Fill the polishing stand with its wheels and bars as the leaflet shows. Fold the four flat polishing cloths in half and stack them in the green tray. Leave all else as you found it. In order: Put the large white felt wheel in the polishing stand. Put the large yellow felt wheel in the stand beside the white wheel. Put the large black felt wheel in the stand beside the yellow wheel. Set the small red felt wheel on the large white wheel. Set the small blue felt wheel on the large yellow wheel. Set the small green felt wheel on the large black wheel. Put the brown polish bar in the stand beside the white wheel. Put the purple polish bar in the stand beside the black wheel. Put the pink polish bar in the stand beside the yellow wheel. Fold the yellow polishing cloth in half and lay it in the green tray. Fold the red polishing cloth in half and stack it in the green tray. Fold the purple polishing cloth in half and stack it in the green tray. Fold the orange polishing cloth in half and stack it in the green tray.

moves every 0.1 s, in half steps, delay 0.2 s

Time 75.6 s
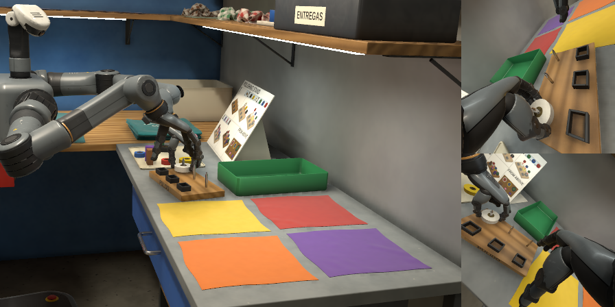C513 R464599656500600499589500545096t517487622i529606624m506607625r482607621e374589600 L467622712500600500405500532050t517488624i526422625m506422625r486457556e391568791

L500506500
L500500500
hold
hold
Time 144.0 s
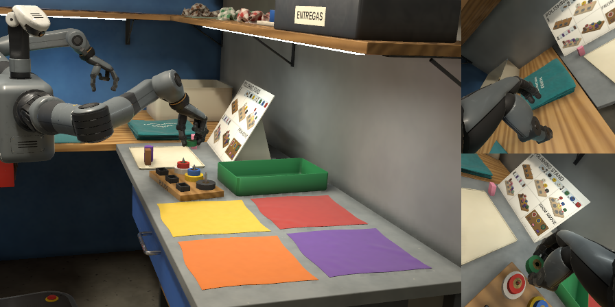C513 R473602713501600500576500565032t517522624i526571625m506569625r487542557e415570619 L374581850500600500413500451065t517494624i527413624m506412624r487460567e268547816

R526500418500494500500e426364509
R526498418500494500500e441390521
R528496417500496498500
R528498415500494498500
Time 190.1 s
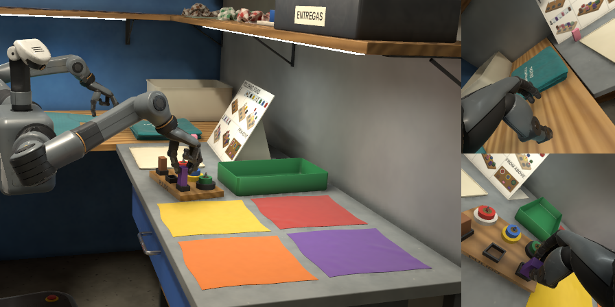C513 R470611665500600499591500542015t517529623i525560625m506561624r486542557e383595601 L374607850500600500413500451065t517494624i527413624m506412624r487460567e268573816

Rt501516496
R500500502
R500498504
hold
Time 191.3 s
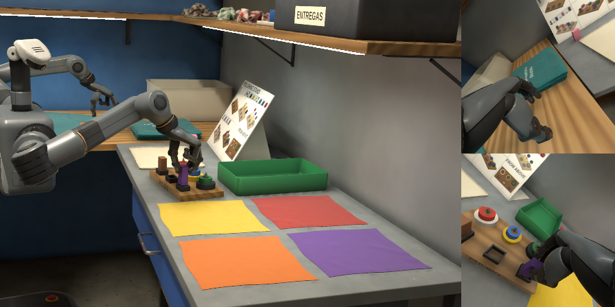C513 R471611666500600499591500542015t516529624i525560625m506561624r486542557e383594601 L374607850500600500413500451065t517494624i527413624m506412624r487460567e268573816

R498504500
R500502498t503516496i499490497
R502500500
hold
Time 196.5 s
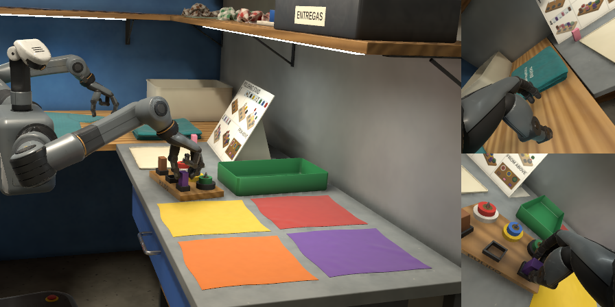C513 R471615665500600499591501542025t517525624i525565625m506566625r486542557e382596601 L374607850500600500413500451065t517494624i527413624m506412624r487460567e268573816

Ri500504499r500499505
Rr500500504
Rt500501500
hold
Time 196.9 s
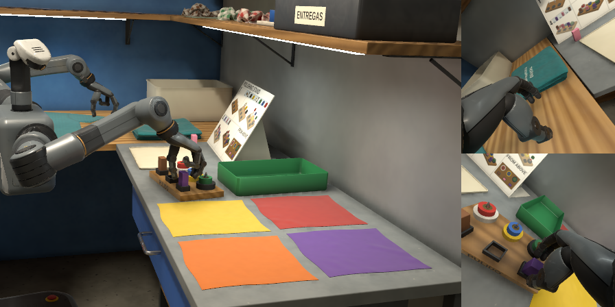C513 R471615665500600499591501542042t517517624i526576625m506576625r487540564e382596601 L374607850500600500413500451065t517494624i527413624m506412624r487460567e268573816

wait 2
R500496500 L500496500
R500486500e500486500 L500486500e500486500
R500470500e500468500 L500470500e500468500
R500456500e500456500 L500456500e500458500
R500448500e504456500 L500448500e502458502
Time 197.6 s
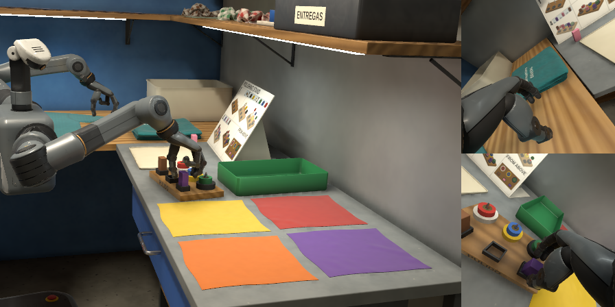C513 R471614665500600499591501542042t517518624i526576624m506576625r487541566e382595601 L374606850500600500413500451065t517494624i527413624m506412624r487460567e268572816

R500450500e502458500 L500452500e502458502
R500456500e500456500 L500456500e500456500
R500460500e498456500 L500458500e500456498
R500462500e500462500 L500462500e500460500
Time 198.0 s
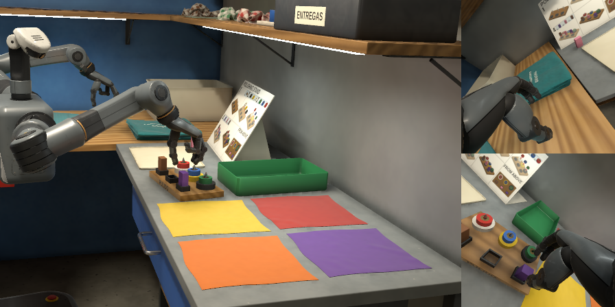C513 R471604665500600499591500542042t517518624i526576624m506576625r487541566e383585601 L374597850500600500413500451065t517494624i527413624m506412624r487460567e269563816

R500472500e496464500 L500472500e498462498
Le498476498
hold
hold
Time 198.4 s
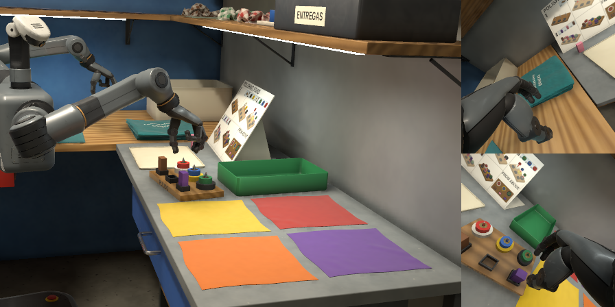C513 R471595665500600499591500542042t517518624i526576624m506576625r487541566e383576601 L374587850500600500413500451065t517494624i527413624m506412624r487460567e268554816

hold
hold
hold
Re510522501
R500500500e516538502
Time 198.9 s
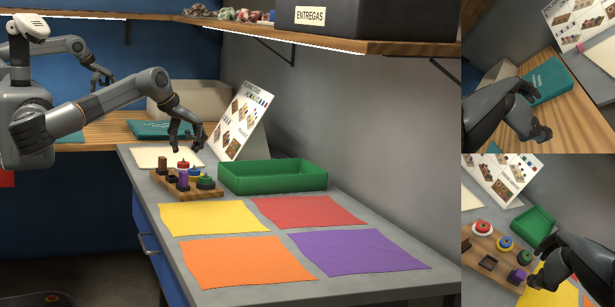C513 R471595665500600499591501542042t517518624i526576624m506576625r487541566e382575601 L374587850500600500413500451065t517494624i527413624m506412624r487460567e268553816

Re518540502
Re517542506 Le502498500
Re521544509
Re523548511
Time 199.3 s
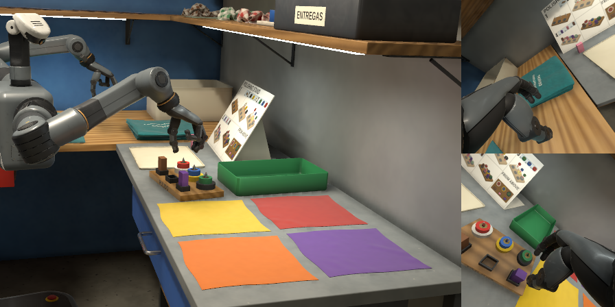C513 R471595665500600499591500542042t517518624i526576624m506576625r487541566e385582601 L374587850500600500413500451065t517494624i527413624m506412624r487460567e268553816

Re525550513
R500502500e526552517
Re528552521
Re529554526
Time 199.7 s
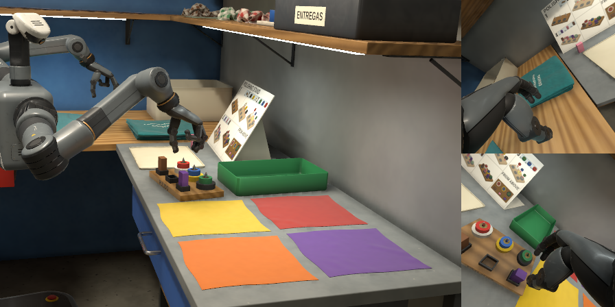C513 R471595665500600499591500542042t517518624i526576624m506576625r487541566e390592604 L374588850500600500413500451065t517494624i527413624m506412624r487460567e268553816

R500502502e533552530
R499500512e524532521
R500500530e515496506
R500500554500502500500
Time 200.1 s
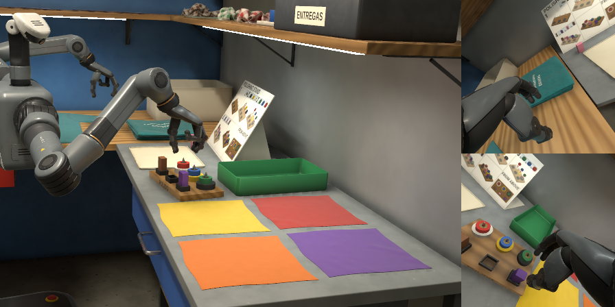C513 R471595665500600499591500542042t517518624i526576624m506576625r487541566e396604609 L374587850500600500413500451065t517494624i527413624m506412624r487460567e268553816

R500500581
R501500597500502500500
R502500603500504500500
R500500605e546438520
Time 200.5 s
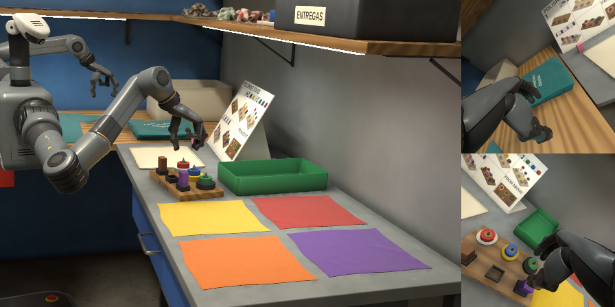C513 R471595676500600499591500541042t517518624i526576624m506576625r487541566e401600611 L374587850500600500413500451065t517494624i527413624m506412624r487460567e268553816

R500500605502502500500e555442533
R500500603502504500500e558452541
R502500601e566478556
R502500605502502498500e570498569 Le500498500
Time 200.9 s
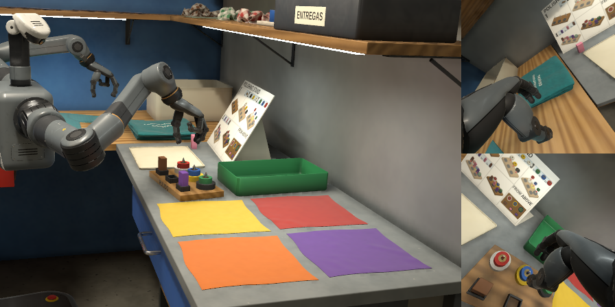C513 R471596699499600498592501539042t517518624i526576624m506576625r487541566e411585615 L374587850500600500413500451065t517494624i527413624m506412624r487460567e268553816

R500504605502502498500e571512581
R500502603502504500500e566516588
R500500603
R498500602502502498500
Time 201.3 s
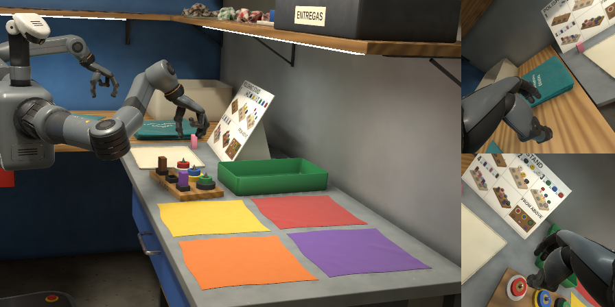C513 R471596720500600499593501536042t517518624i526576624m506576625r487541566e426584630 L374588850500600500413500451065t517494624i527413624m506412624r487460567e268553816

R498502602502502498500
R500502601500504500500
R500502601
R498502602502502498500
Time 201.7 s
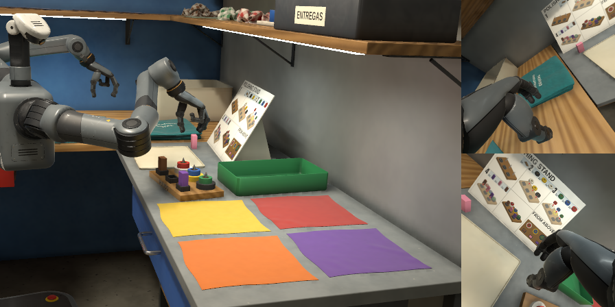C513 R471596743500600500594500534042t517518624i526576624m506576625r487541566e437586652 L374587850500600500413500451065t517494624i527413624m506412624r487460567e268553816

R498502600502504498500
R500500599
R500502601502502500500
R500502601502502500500
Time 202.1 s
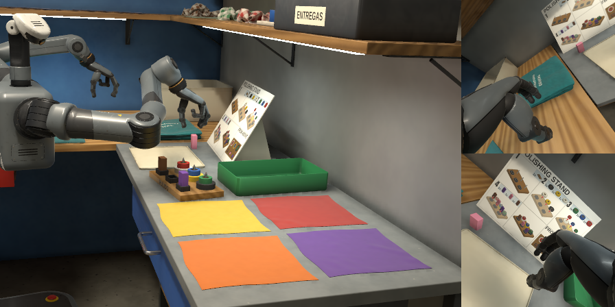C513 R470597765500600499595500531042t517518624i526576624m506576625r487541566e441585673 L374587850500600500413500451065t517494624i527413624m506412624r487460567e268553816

R500502601502504498500e483476591
R500502601
R500502599502502500500
R500506599502504500500
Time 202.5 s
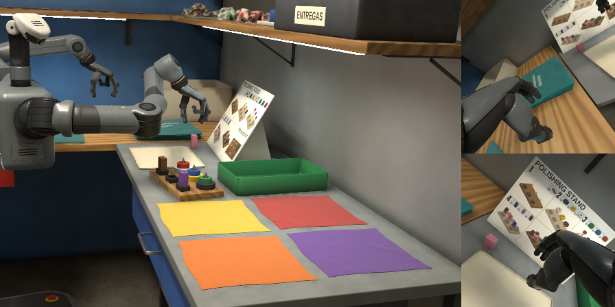C513 R470597787500600499596500529042t517518624i526576624m506576625r487541566e438580694 L374587850500600500413500451065t517494624i527413624m506412624r487460567e268553816

R502512599
R502526587502502498500
R501548563
R502558534
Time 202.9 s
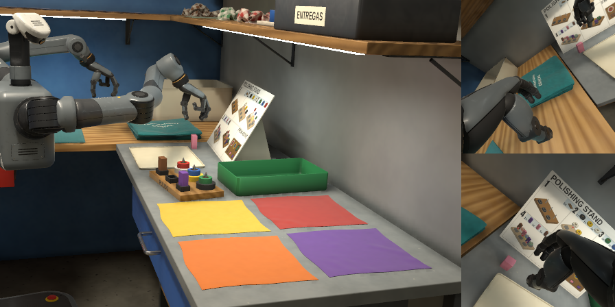C513 R470598809500600499596500527042t517518624i526576624m506576625r487541566e428575716 L374587850500600500413500451065t517494624i527413624m506412624r487460567e268553816

R505552513
R504534502
hold
R500504500
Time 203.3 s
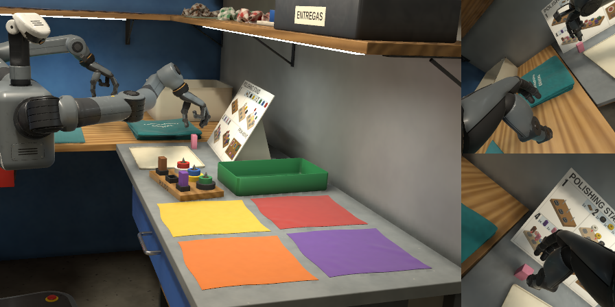C513 R470608818500600500596500527042t517518624i526576624m506576625r487541566e422578725 L374587850500600500413500451065t517494624i527413624m506412624r487460567e268553816

hold
hold
R502506498
R502514498
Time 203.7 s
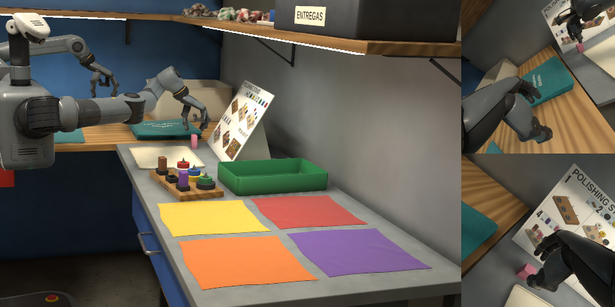C513 R470611818500600500596499527042t517518624i526576624m506576625r487541566e422579724 L374587850500600500413500451065t517494624i527413624m506412624r487460567e268553816

R502524498500502502500
R502530498
R502534498e504510497
R502532500
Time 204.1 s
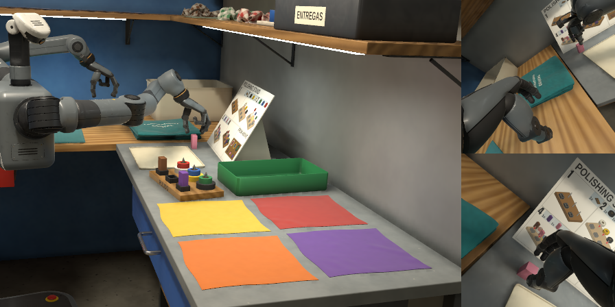C513 R470615818500600500597500526042t517518624i526576624m506576625r487541566e422581724 L374587850500600500413500451065t517494624i527413624m506412624r487460567e268553816

R502522498
R500514498
hold
hold
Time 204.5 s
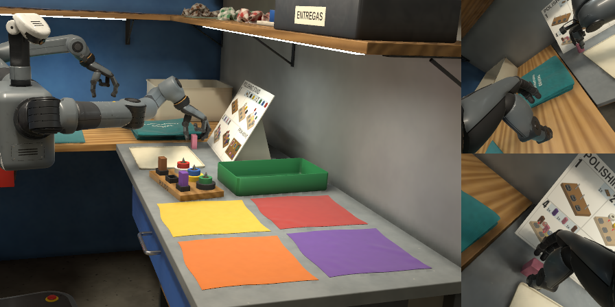C513 R471621818500600500597500526042t517518624i526576624m506576625r487541566e422583724 L374587850500600500413500451065t517494624i527413624m506412624r487460567e268553816

hold
Rt500506499i500496500m500495500
hold
Ri500496500m500495500
Rt500503500i500496500m500495500
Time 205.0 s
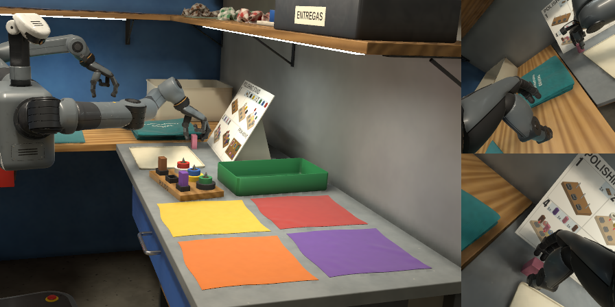C513 R471621818500600500597500526037t517520624i526574624m506574625r487541566e422583723 L374587850500600500413500451065t517494624i527413624m506412624r487460567e268553816

R500500500t500503500i500496500m500495500
Ri500496500m500495500
Rt500503500i500496500m500495500
Rt500503500i500496500m500495500
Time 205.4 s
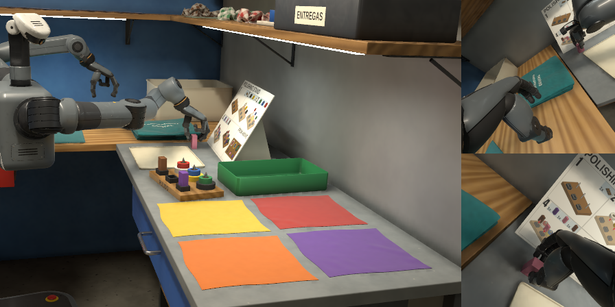C513 R471621818500600500597500526028t517524623i526570624m506568625r487541566e422583723 L374587850500600500413500451065t517494624i527413624m506412624r487460567e268553816

Rt500503500i500496500m500495500
Rt500503500i500496500m500495500
Rt500501500i500496500m500495500
Rt500499500i500496500m500500499
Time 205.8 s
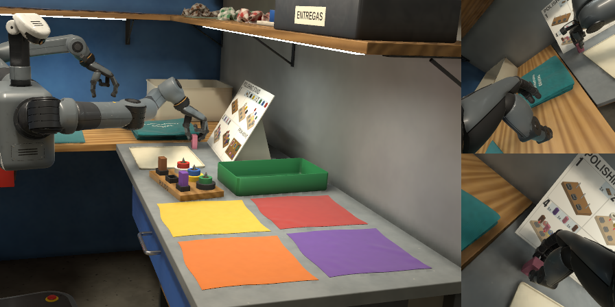C513 R471621818500600500597500526020t517527623i525565624m506562625r487541566e422583723 L374587850500600500413500451065t517494624i527413624m506412624r487460567e268553816

Ri500496500m500501499
Ri500496500
Rt500505499i500499499m500497499
Rt501513497i500497498m500493498r500500498
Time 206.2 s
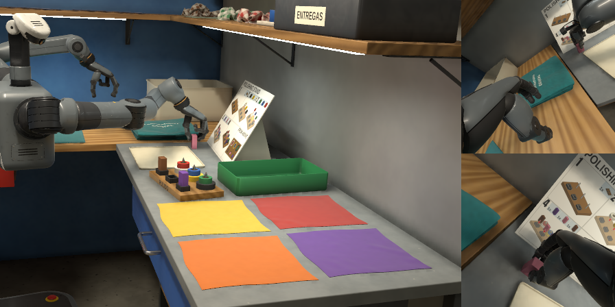C513 R471621818500600500597500526019t517526624i525561625m506561624r487541566e422583723 L374587850500600500413500451065t517494624i527413624m506412624r487460567e268553816

Rt502520494i500493497m500490496r500500497
Rt502520494i499492497
Rm500491496r500500497
Rt501518495i499491497r500500497
